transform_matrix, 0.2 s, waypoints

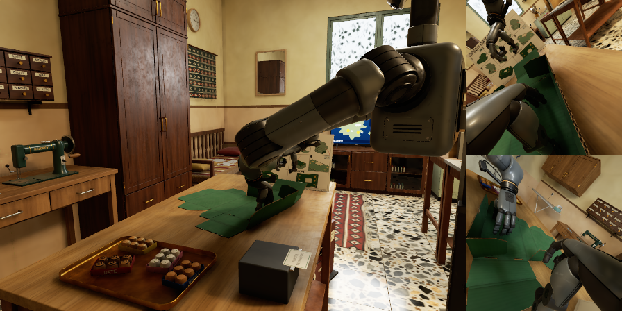R 593 -270 114, 12 16 -98, 63 75 20, 31, tips 16 14 111, 27 78 112, 6 44 74, -13 40 66. L 527 -3 22, 4 1 -100, -19 98 0, 82, tips 17 0 124, 28 -95 125, 6 -101 125, -17 -100 121. Camera -72 909 400, 62 -77 -15, -78 -63 -1
right matrix: -0.768 0.629 0.119 0.593 0.640 0.752 0.155 -0.270 0.008 0.195 -0.981 0.114; gripper: 0.031; thumb: 0.016 0.014 0.111; index: 0.027 0.078 0.112; middle: 0.006 0.044 0.074; ring: -0.013 0.040 0.066
left matrix: -0.981 -0.189 0.041 0.527 -0.189 0.982 0.006 -0.003 -0.042 -0.002 -0.999 0.022; gripper: 0.082; thumb: 0.017 0.000 0.124; index: 0.028 -0.095 0.125; middle: 0.006 -0.101 0.125; ring: -0.017 -0.100 0.121

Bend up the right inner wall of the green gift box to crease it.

right matrix: -0.840 0.541 0.049 0.591 0.543 0.834 0.101 -0.267 0.014 0.111 -0.994 0.143; gripper: 0.053; thumb: 0.017 -0.003 0.124; index: 0.027 0.090 0.125; middle: 0.006 0.044 0.075
left matrix: -0.982 -0.188 0.024 0.537 -0.188 0.982 0.011 0.012 -0.026 0.006 -1.000 0.067; gripper: 0.067; thumb: 0.017 -0.007 0.124; index: 0.028 -0.090 0.125; middle: 0.006 -0.090 0.125; ring: -0.016 -0.088 0.121
